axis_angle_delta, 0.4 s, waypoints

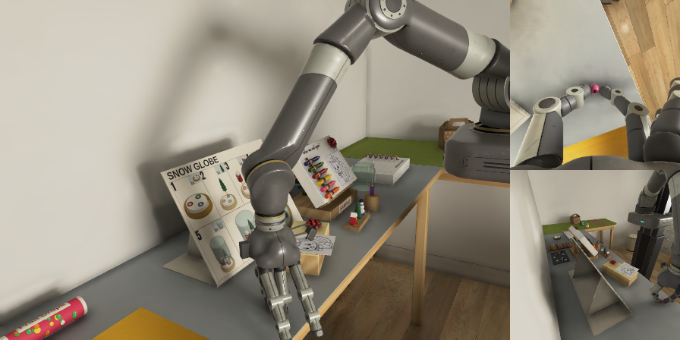R 406 505 24, 0 0 -100, -82 57 0, 14, tips 0 -20 176, 30 124 157, 0 17 178, -30 125 157. Camera 4 1113 518, 56 -79 -27, -82 -56 -6

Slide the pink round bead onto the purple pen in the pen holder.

position: 0.0 0.0 0.0; rotation: 0.93 -0.08 0.37 0.2; gripper: 0.0; thumb: 0.0 0.4 -0.1; index: 0.0 -0.7 0.6; middle: 0.0 -0.6 -0.2; ring: 0.0 -0.8 0.7
